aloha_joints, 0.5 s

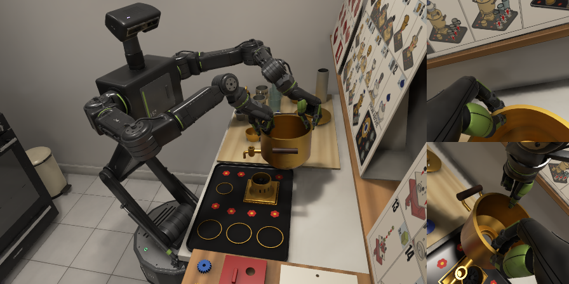R joints 95 20 -80 92 -106 72 -142, 525 29 250, -2 1 -100, 80 60 -1, 0, tips 15 43 123, 25 55 125, 6 55 124, -10 43 56, -22 42 51. L joints 98 29 -89 81 58 -79 98, 657 134 248, 20 -26 -94, -79 -61 0, 0, tips 15 -41 124, 24 -51 126, 7 -51 124, -10 -43 56, -22 -42 51. Torso joints 378. Base. Camera 944 -748 827, -52 64 -56, 82 56 -12
[1.716, 0.506, -1.555, 1.412, 1.021, -1.377, 1.713, 0.00, 0.015, -0.041, 0.124, 0.024, -0.051, 0.126, 0.007, -0.051, 0.124, -0.010, -0.043, 0.056, -0.022, -0.042, 0.051, 1.666, 0.355, -1.396, 1.613, -1.846, 1.250, -2.481, 0.00, 0.015, 0.043, 0.123, 0.025, 0.055, 0.125, 0.006, 0.055, 0.124, -0.010, 0.043, 0.056, -0.022, 0.042, 0.051, 0.378, 0.000, 0.000, 0.000]

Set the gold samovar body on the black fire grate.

[1.719, 0.511, -1.552, 1.415, 1.022, -1.379, 1.710, 0.00, 0.022, -0.081, 0.099, 0.017, -0.029, 0.115, 0.004, -0.036, 0.115, -0.010, -0.043, 0.056, -0.021, -0.041, 0.052, 1.670, 0.353, -1.393, 1.613, -1.842, 1.252, -2.483, 0.00, 0.020, 0.081, 0.100, 0.020, 0.037, 0.116, 0.005, 0.036, 0.112, -0.010, 0.043, 0.056, -0.021, 0.041, 0.052, 0.378, 0.002, -0.011, -0.032]
